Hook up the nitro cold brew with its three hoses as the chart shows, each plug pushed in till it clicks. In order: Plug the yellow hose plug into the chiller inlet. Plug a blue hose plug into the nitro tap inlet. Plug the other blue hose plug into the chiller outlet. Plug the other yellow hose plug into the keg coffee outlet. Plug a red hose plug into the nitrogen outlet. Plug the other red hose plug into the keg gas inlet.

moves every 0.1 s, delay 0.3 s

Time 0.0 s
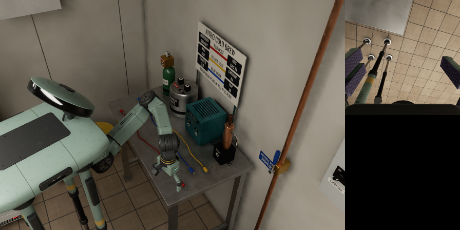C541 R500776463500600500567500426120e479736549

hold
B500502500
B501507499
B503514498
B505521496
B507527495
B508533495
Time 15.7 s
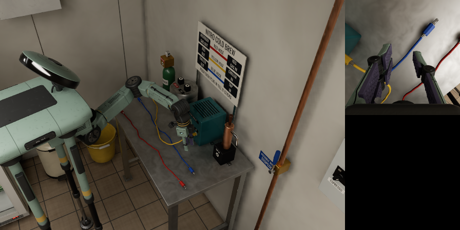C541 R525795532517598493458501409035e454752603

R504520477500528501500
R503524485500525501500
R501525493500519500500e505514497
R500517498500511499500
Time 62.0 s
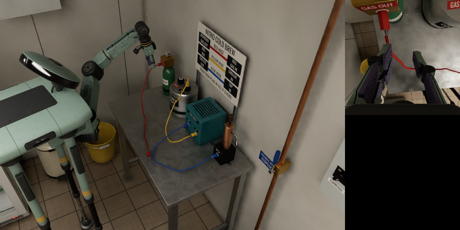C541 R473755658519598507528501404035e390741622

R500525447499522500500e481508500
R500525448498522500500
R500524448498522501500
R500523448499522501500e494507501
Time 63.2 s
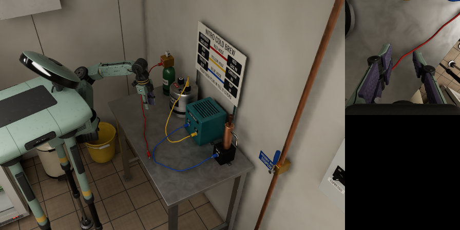C541 R472782594516598491443501418035e381752624

R500517445499521501500
R500518445500521501500
R500517447500521500500
R499519448499521500500e540503498
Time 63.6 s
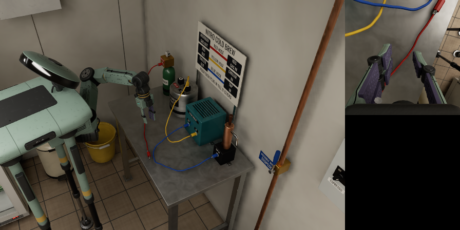C541 R472789574512598487423501436035e387754626

R500523455499519500500e536505498
R500527465499517500500e532509497
R500528479499514500500e521513499
R500527490499510500500
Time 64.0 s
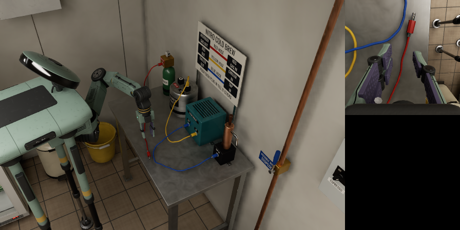C541 R471797553507599484408500461035e403755626

R500517497500505500500
hold
hold
hold
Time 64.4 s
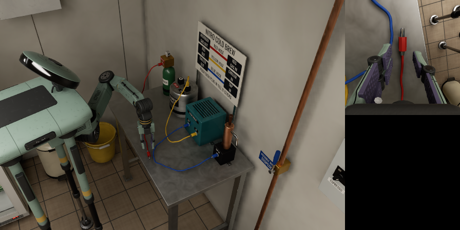C541 R471808545504598483402500478035e413759625

R500509500500499500489
R500519500
R500522499500499500500
R500518499
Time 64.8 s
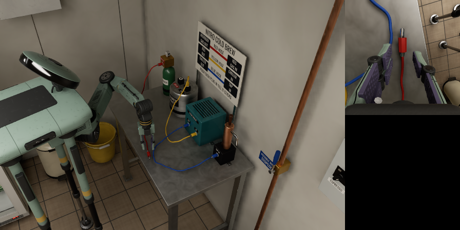C541 R472808545504598483402500479036e414760625

R500513499500499499500
R500509500
hold
R500502500
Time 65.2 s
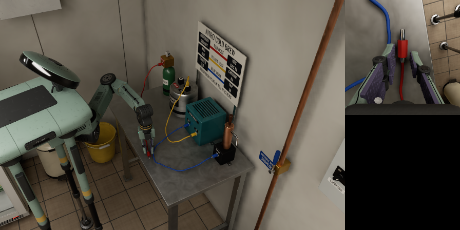C541 R472817544504598483403500477024e414764626

hold
hold
R500500500500500500483
hold
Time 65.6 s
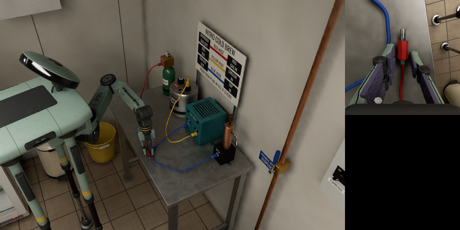C541 R472818544505598483403501477024e414765626

hold
hold
hold
hold
hold
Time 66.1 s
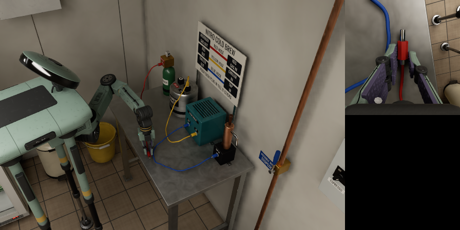C541 R472818544505598483403501477017e414765626

hold
R500482502502502499500e500486498
R499464505506504498500e500473497
R497452514511507495500e495464494
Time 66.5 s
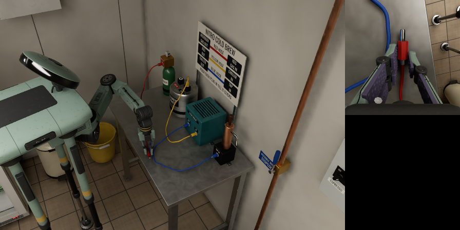C541 R472818544505598483403501477016e414765626

R494451523515511493500e488466494
R492453533518513492500e478470496
R490458540519513492500
R491462545519512493500
